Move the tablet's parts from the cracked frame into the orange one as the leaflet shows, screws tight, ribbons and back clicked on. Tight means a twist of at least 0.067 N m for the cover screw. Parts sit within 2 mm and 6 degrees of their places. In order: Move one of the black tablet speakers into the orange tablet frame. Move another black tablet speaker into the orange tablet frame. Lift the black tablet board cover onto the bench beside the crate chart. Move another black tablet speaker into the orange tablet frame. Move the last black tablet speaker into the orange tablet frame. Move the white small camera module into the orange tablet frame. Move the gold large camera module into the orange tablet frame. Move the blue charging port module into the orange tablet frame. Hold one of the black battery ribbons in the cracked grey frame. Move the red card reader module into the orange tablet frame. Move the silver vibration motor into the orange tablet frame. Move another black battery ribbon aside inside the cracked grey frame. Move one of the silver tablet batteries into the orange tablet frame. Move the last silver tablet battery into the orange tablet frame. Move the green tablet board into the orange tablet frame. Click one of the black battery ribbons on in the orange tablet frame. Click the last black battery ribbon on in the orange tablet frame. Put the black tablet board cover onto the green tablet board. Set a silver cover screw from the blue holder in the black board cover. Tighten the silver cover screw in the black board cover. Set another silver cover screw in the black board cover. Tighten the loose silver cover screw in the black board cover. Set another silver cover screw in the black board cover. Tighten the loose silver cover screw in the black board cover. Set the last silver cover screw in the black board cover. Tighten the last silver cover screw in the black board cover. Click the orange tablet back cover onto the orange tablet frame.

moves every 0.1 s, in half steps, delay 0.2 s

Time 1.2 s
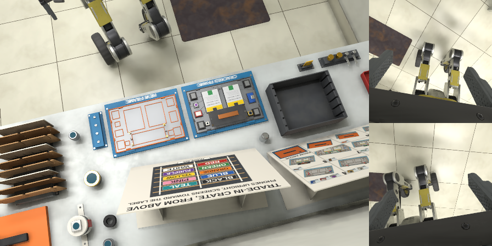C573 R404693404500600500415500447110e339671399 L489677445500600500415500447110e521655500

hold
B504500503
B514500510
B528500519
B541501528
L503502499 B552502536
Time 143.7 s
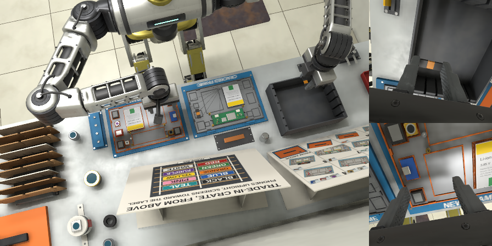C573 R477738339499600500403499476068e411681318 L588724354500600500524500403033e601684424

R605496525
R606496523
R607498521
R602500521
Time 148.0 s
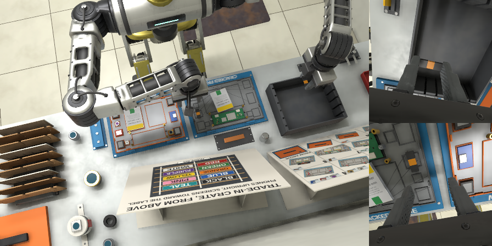C573 R485737341501600500403501476053e419681318 L588724354500600500524500403033e601684423

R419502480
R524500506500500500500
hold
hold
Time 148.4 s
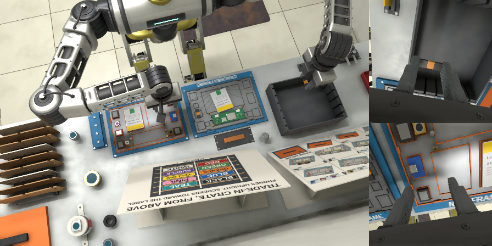C573 R477737339501600500403501476053e407681319 L587723354501600500524500403033e601684424

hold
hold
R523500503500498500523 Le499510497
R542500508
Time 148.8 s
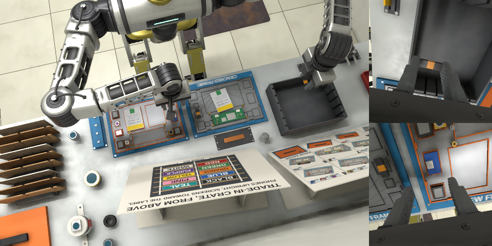C573 R481737340501600500403501476053e411681318 L588724354500600500524500403033e601684424

R565498511500496500500
R579496513500496500500
R583502515500494500500
R577502514500494500500
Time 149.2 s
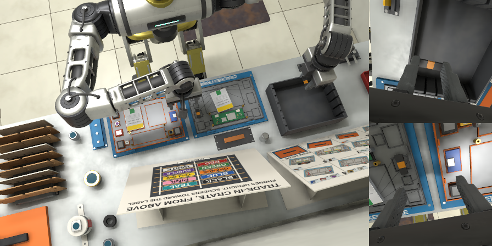C573 R493736342500600500404500474076e425682318 L588723354500600500524500403033e601685423

R569500513500494500500
R563500510500496500500
R556500507500496500500
R550500507498496499500
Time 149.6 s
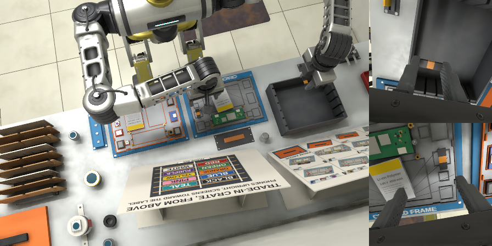C573 R509737344500600500405500470076e440682321 L588724354500600500524500403033e601685423

R542504508
R535508509
R530512507
R524514504
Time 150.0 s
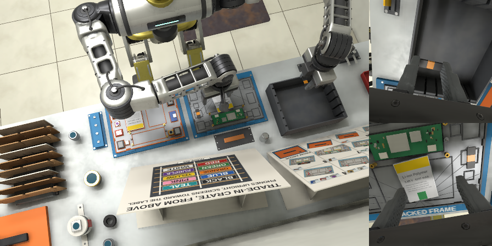C573 R518738346500600499405499468076e449683324 L588724354500600500524500403033e601685423

R514512502
R509508500
hold
hold
